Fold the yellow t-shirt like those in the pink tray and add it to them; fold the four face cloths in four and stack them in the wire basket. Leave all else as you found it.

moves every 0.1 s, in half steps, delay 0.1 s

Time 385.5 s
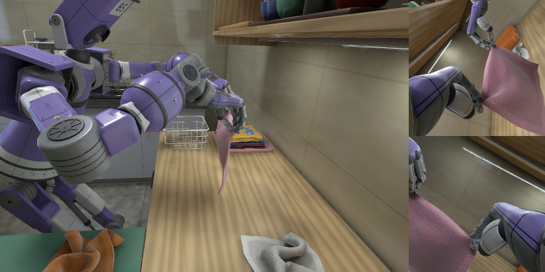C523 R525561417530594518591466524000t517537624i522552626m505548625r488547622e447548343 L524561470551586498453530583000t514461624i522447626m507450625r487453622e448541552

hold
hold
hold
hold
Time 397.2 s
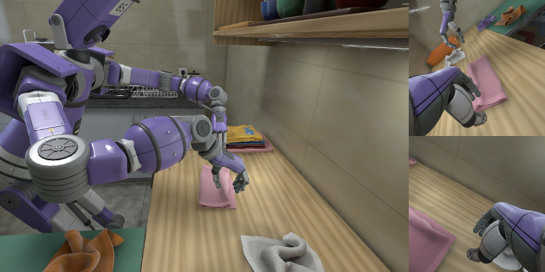C523 R520601399499599514600500509035t515522624i521572625m504572625r488572621e440556340 L516608480500600500491500600035t515478624i521428625m504429625r487428622e454552542

R489498495
hold
hold
hold
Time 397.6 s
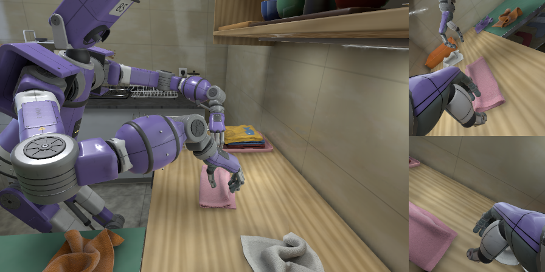C523 R518600397498599515599500510035t515522624i521572625m504572625r488572621e437555338 L514607480500600500493500600035t515478624i521428625m504429625r487428622e454551543

R500500500500496500500t500501500i500501500 L498500502500498500500
R500500502500492498500i500499500m500499500 L498498504500494502500
R500500504500488498500 L501496506498492502500
R498502504500484498500 L501494508498490500500
R499502506500480498500 L499492510500488500500
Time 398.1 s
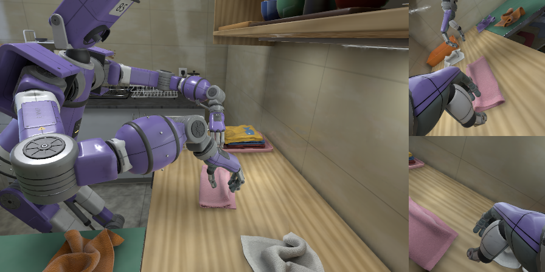C523 R518600398498599515599499515033t515523624i521571625m504571625r488572621e437555338 L514607481499600500489500599035t515478624i521428625m504429625r487428622e453551544

R499502506500478498500 L499492512500486502500
R499504508500476496500 L499490514498484502500
R497506510500472496500 L499490514498482502500
R497510510500468496500 L500488516500480502500
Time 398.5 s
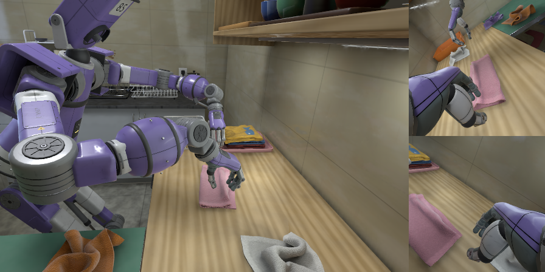C523 R517601399498599514595497531033t515523624i521571625m504571625r488572621e437555337 L514605483499600499479501598035t515478624i521428625m504429625r487428622e451550547

R497510510500468496500 L499488514500480502500
R497512510500468496500 L500488516498478500500
R497512510500468496500 L500490516498480500500
R499514510500468496500 L500490518498480502500
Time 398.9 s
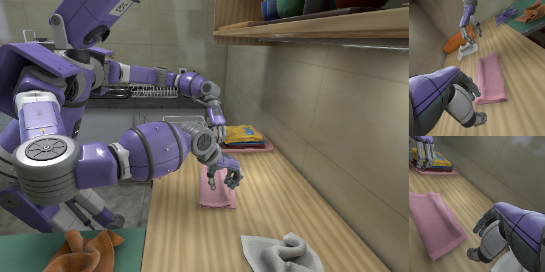C523 R517603401498599513585495553033t515523624i521571625m504571625r488572621e437556338 L514603486498600498464501593035t515478624i521428625m504429625r487428622e447549551

R499516510500466496500 L500488516498480502500e486484517
R497518510498466498500 L500488518498478502500
R497518508498466496500 L500488516498478502500
R497518510500466496500 L500488516500478502500
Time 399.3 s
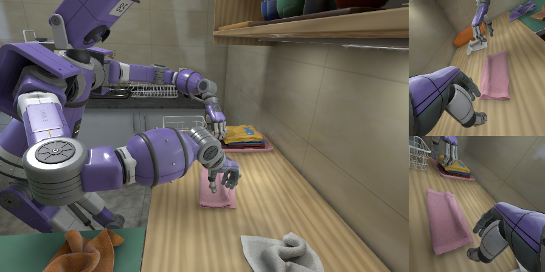C523 R516606404497599512570494572033t515523624i521571625m504571625r488572621e439558340 L513600490497600496451502587035t515478624i521428625m504429625r487428622e444546555

R497518510500468496500 L498488516500480502500
R499520510500468496500e518508516 L498488516498480502500
R499520510500468496500 L500490518498480502500
R497520510498468496500 L500488516498480502500
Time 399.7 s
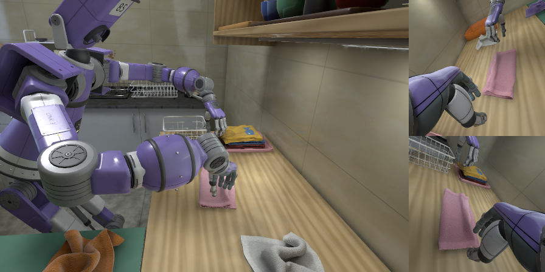C523 R516610406497599511550492586033t515523624i521571625m504571625r488572621e443560343 L513598493496600495437501578035t515478624i521428625m504429625r487428622e441544558

R497522508498468496500 L500488516500480502500
R497524510502466498500 L500488518500478502500
R499526512502468498500 L500488516498480502500
R499530512502468498500 L500488516498480502500
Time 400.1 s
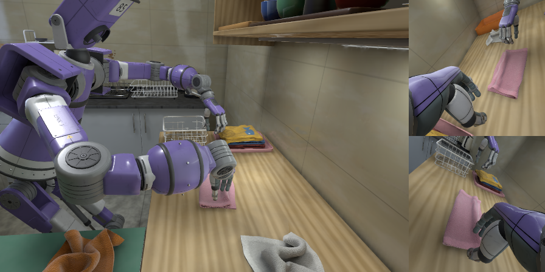C523 R515615408497599510524491597033t515523624i521571625m504571625r488572621e448564350 L513595497495600494425501566035t515478624i521428625m504429625r487428622e438542561

R499532510502470498500 L500490516498482502500
R499530506502474498500 L499492514500484500500
R500530502502480498500 L499490512500484500500
R500532502502488498500 L499492510500486502500
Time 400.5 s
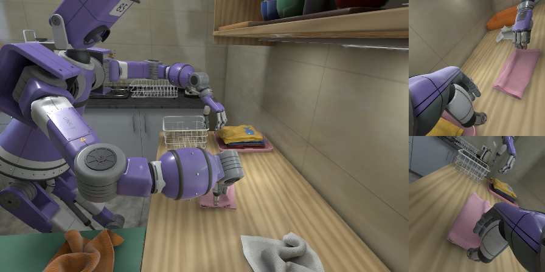C523 R515622410497599511503489599033t515523624i521571625m504571625r488572621e451568356 L513593501496600492417501555035t515478624i521428625m504429625r487428622e435541563

R500532500 L499494508498490502500
R500528500 L499496506498492500500
R500520500498500500500 L500496504500494500500
R500512500 L500498502
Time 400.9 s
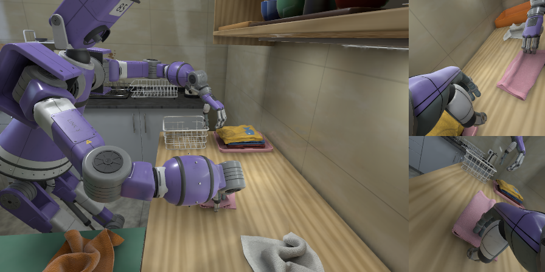C523 R515628410497599512500488599033t515523624i521571625m504571625r488572621e452570358 L513591502495599491413500549035t515478624i521428625m504429625r487428622e434540563

L500500502500498500500
hold
hold
Rt500502500i500498500m500498500r500498500
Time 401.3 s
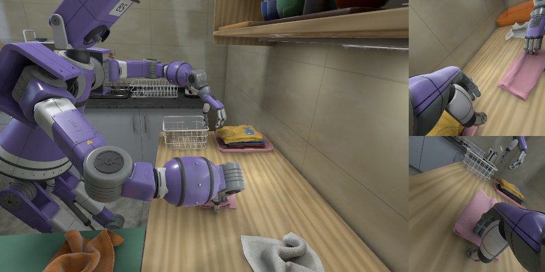C523 R515629410497599511500489599033t515523624i521571625m504571625r488572621e452570358 L513591503495599491412500548035t515478624i521428625m504429625r487428622e434540564

Rt500504500i500496500m500496500r500495500
hold
Rt500504500i500496500m500496500r500495500
Rt500504500i500496500m500496500r500495500
Rt500504500i500496500m500496500r500495500
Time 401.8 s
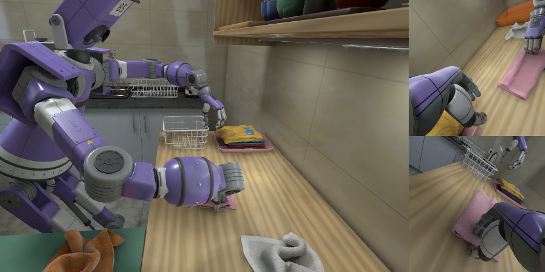C523 R515629410497599511500489599024t515527624i521567625m504567625r488566622e452570359 L513591503495599491412500548035t515478624i521428625m504429625r487428622e434540564

Rt500504500i500495500m500496500r500495500
Rt500504500i500495500m500496500r500495500
Rt500504500i500495500m500496500r500495500
Rt500504500i500494500m500496501r500495500
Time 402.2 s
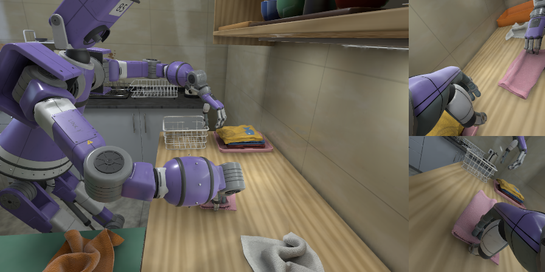C523 R515629410497599511500489599015t515532624i521562626m504562625r488561622e452570358 L513591503495599491412500548035t515478624i521428625m504429625r487428622e434540564

Rt500504500i500494500m500496501r500494500
Rt500505500i500493499m500495500r500494500
Rt500505500i500492499m500494500r500494499
R500506496t500505500i500493499m500495500r500494499
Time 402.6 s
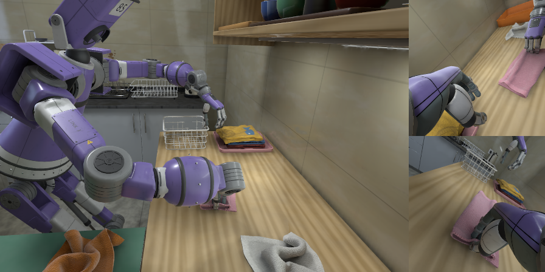C523 R515628411497599511500489599006t515536625i521557626m504557625r488555622e452570358 L512591503495599491412500548035t515478624i521428625m504429625r487428622e434540564

Rt500506500i500493499m500495500r500494500
Rt500507499i500492498m500494499r500495500
Ri500496499m500498499
Rt502521493i499489496m500494497
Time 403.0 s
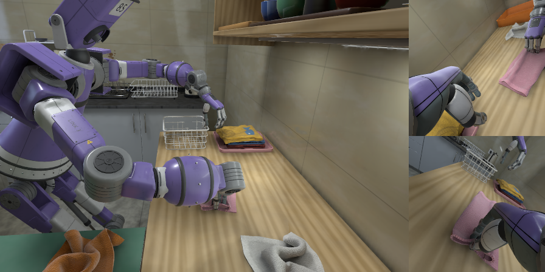C523 R515628411497599511500489599001t515537626i521553626m504554626r487549622e452570358 L512591503495599491412500548035t515478624i521428625m504429625r487428622e434540563

Rt504536483i498480491m501490495
Rt506545474i497474486m501487493
Rm501487493
R500508500500500500500
R500508500502500502500
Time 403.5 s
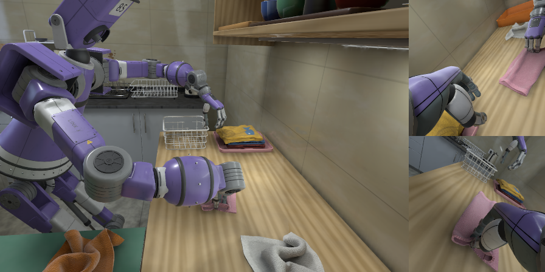C523 R515628410497599511500489599000t514541625i521552626m503553625r487548622e452570358 L512591503495599491412500548035t515478624i521428625m504429625r487428622e434540563

R500506502504500502500
R500508504506500499500
R498508504506502499500
R498508502506502501500
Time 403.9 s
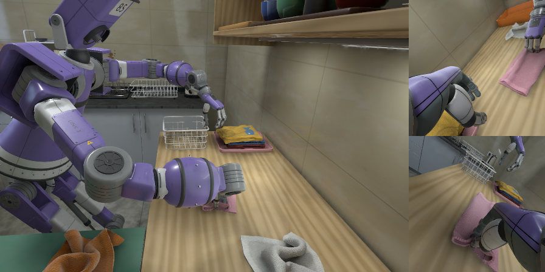C523 R515628411497599514499486599000t514541625i521552626m503552625r488547622e452571359 L513591502495599491412500548035t515478624i521428625m504429625r487428622e434540563

R498508502508500501500
R498508504510500501500
R498508504512500501500
R498508504514500501500
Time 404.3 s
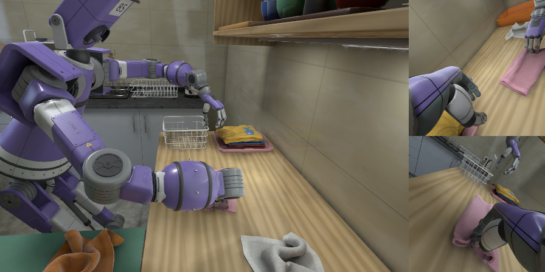C523 R515628412497598520500480598000t514542625i521552626m503552625r488547621e451572359 L513591502495599491412500548035t515478624i521428625m504429625r487428622e434540563

R498508502516500500500
R500508502516500500500e501506508
hold
hold
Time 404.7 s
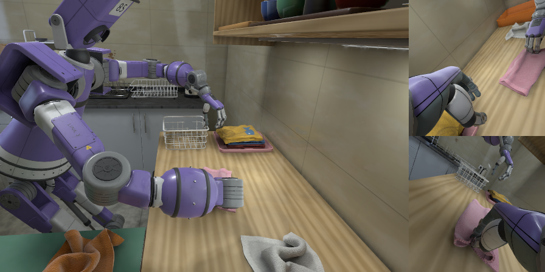C523 R515628412498595532500468595000t514542624i521552626m503552625r488547621e451574360 L512591502495599491412500548035t515478624i521428625m504429625r487428622e434540563

hold
hold
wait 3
R498496504496500502500
R499484506494500501500
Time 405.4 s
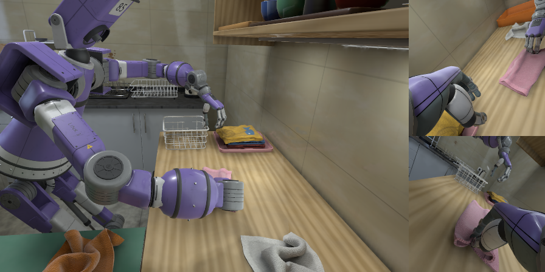C523 R515628413497595532500468595000t514542624i521552626m503552625r488547621e451574360 L512591502495599491412500548035t515478624i521428625m504429625r487428622e434540563

R499476508492500501500
R499472508492500501500
R499470508494500501500
R501476506494500501500
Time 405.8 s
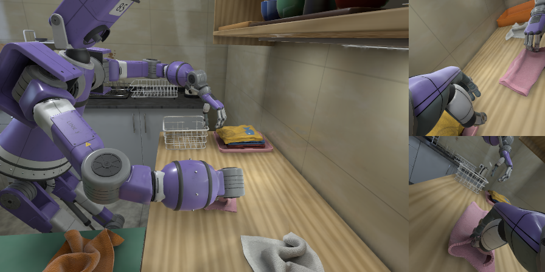C523 R515623414497596527500473596000t514543624i521552626m503552625r488547622e451571358 L513591503495599491412500548035t515478624i521428625m504429625r487428622e434540563

R500484504
hold
hold
hold
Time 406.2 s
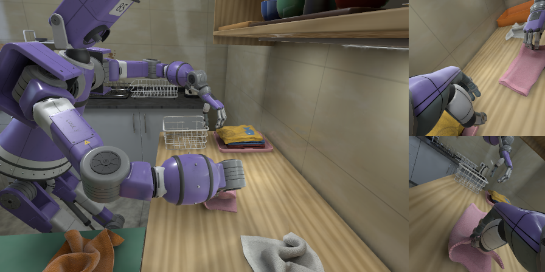C523 R515620415497597525500475597000t514543624i521552626m503552625r488547622e451570357 L513591503495599491412500548035t515478624i521428625m504429625r487428622e434540563

R499508494502500500500
R501514490504500500500
R501518488504500500500
R501516488504500500500
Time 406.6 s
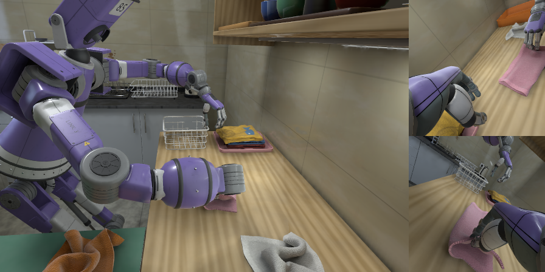C523 R515622413497596527500473596000t514543624i521552626m503552625r488547622e451571358 L513591503495599491412500548035t515478624i521428625m504429625r487428622e434540563

R501518486504500500500
R499516488504500500500
R499510492
hold
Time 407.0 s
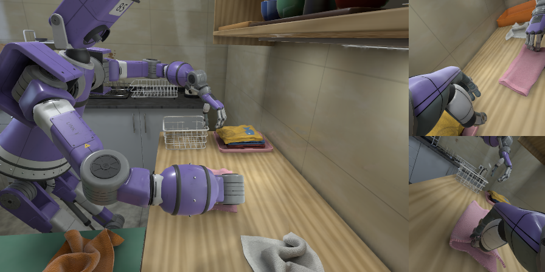C523 R515626411497596529500471596000t514543624i521552626m503552625r487547622e450572358 L513591503495599491412500548035t515478624i521428625m504429625r487428622e434540563

R500500500
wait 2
Rt506538478i497476488m502489494r500501500 Lt500505500i500495500m500495500r500495500
Rt504521489i499490494m501499497r499509501 Lt500511500i500489500m500489500r500489500
Rt501495498i499509499m501511500r499521502 Lt500515500i500485500m500485500r500486500
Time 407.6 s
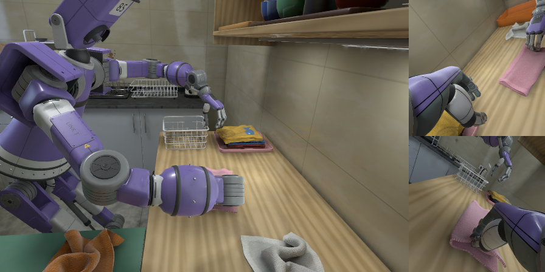C523 R515626411497596529500471596000t514543624i522552626m503552625r487547622e450572358 L513591503495599491412500548037t515479624i521427625m504427625r487427622e434540563

Rt501481500i499517499m500517500r499520500 Lt500517500i500484500m500483500r500483500
Rt501478501i499518500m500516501r501513499 Li500489500
Ri500512500m500509500r501506499 Lm500494500
Rt500495500i500503500m500502500
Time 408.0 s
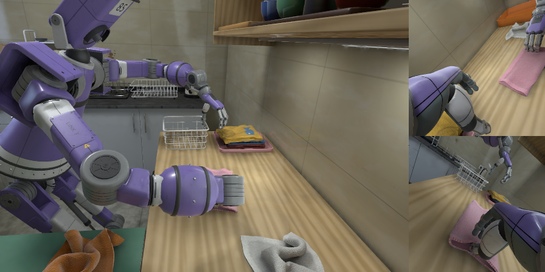C523 R515626411497596529500471596024t515528624i521567625m504568625r487568622e450572358 L513591503495599491412500548074t515497624i521408625m504408625r487408622e434540563

hold
hold
R502500496496500500500
R501498494492500501500
R499498492490500499500
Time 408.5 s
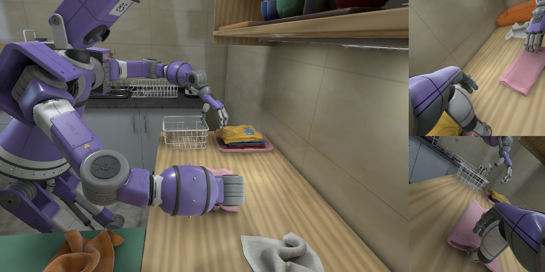C523 R515626410497596528500472596032t515523624i521570625m504570625r487571622e450572358 L513591502495599491412500548078t515500624i521407625m504407625r487406622e434540563

R499500492490500499500 L500500498
R499498494492500501500 L499500492500504500500
R501498494492500501500 L501502486500506500500
R501498492492500501500 L500504484502508500500
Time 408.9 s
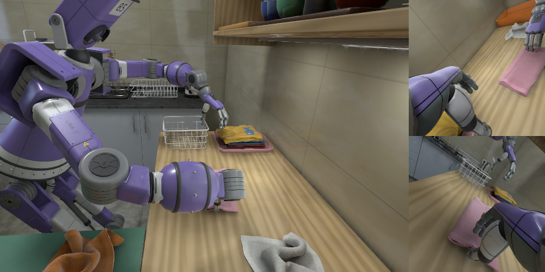C523 R515626409497598522500478598032t515523624i521570625m504570625r487571622e450571357 L512591502495599491413500549078t515500624i521407625m504407625r487406622e434540563

R499498492490500499500 L500506480502510500500e511496493
R499500492490500499500 L499506474500512498500e517496488
R499500494492500501500 L501506470500514498500
R501498494492500501500 L501506466502516498500
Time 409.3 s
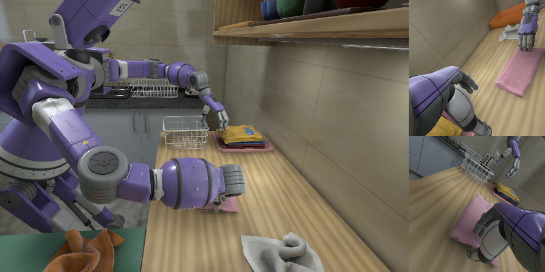C523 R515625407497599515500485599032t515523624i521570625m504570625r487571622e450569356 L513592497495600492416500555078t515500624i521407625m504407625r487406622e437540561

R499498494492500501500 L500508462502518498500
R499494492492502501500 L500508460500518498500
R499490488492504501500 L500510458500520498500
R498484484492506499500 L500510458502520498500
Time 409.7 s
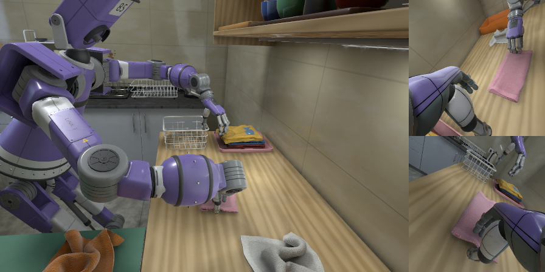C523 R515625405497600509501491600032t515523624i521570625m504570625r487571622e451568355 L513594490496600494424501565078t515500624i521407625m504407625r487406622e441541558

R498482482492506499500e494480480 L500508458502520498500
R498478480490508501500 L498508458500520500500
R498476478490512503500 L500510460500520500500
R496476478494516503500 L500510458502520498500
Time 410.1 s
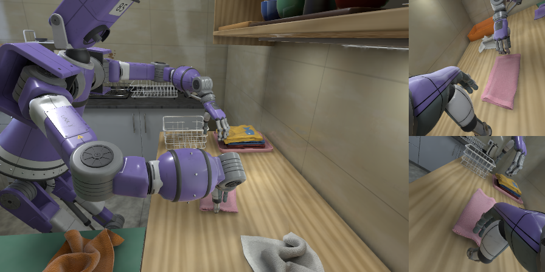C523 R514620400497600502507499600032t515523624i521570625m504570625r487571622e449563351 L513596480496600495436501577078t515500624i521407625m504407625r487406622e448544552

R496478478500520502500 L500510458502520498500
R496478480502520502500 L500508458502518498500
R496478482502520502500 L500508458500520498500e523502472
R496478482500520502500 L500508458500520498500
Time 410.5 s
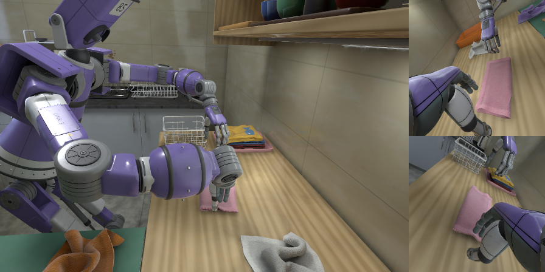C523 R513615396496600501521500598032t515523624i521570625m504570625r487571622e445561345 L513598470497600497448501585078t515500624i521407625m504407625r487406622e453545546

R494478480500520502500 L500510458502520498500
R492476481502520502500 L500510456502520498500
R492476481502520504500 L500508458502520498500
R492478483500520504500 L500508460502518498500
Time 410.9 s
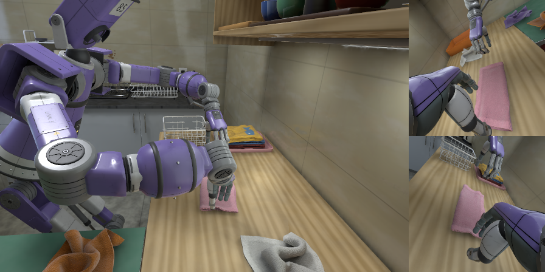C523 R512611392494600503535499594032t515523624i521570625m504570625r487571622e440558341 L513600461498600498462501592078t515500624i521407625m504407625r487406622e457547539

R492476483500520502500 L500510458500520498500
R490476483500520502500 L498510458500520498500
R490476483500520502500 L498508462502518498500
R490478485502520502500 L501506468502514498500
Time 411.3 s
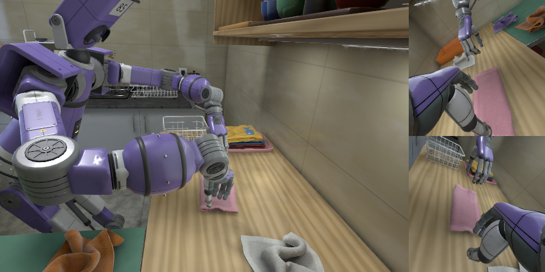C523 R510606389493600504547500588032t515523624i521570625m504570625r487571622e437555338 L513602454498600499474501596078t515500624i521407625m504407625r487406622e460549533

R491480487502516502500 L501506472500512498500
R493484489500514502500 L500506476500512500500
R495484490500512502500 L500506478500510500500e510498477
R495488494500508502500 L500504484500508498500
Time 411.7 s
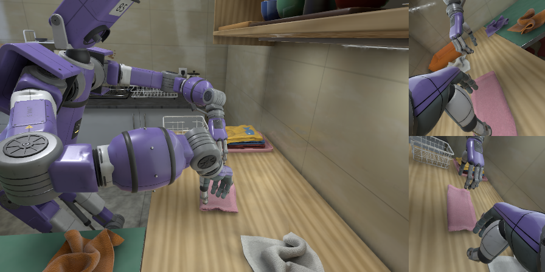C523 R508601386492600506559500581032t515523624i521570625m504570625r487571622e432552334 L513603447499600500485500599078t515500624i521407625m504407625r487406622e463550525

R496492496500506500500 L501502490500506498500
L499500494
L500500498
L500500500
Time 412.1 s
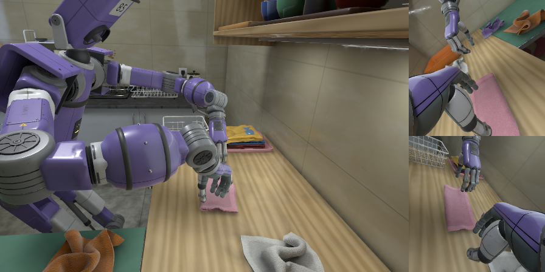C523 R508600385492600506562500578032t515523624i521570625m504570625r487571622e431551333 L513604445500600500488500599078t515500624i521407625m504407625r487406622e464550524

hold
L500502498t500495500i500505500m500504500r500504500
L503510492500502500500t500494500m500505500
L504520483500506500500t500494500i500505500m500505500r500504500
L508530475500508500500i500502500m500501500r500504500
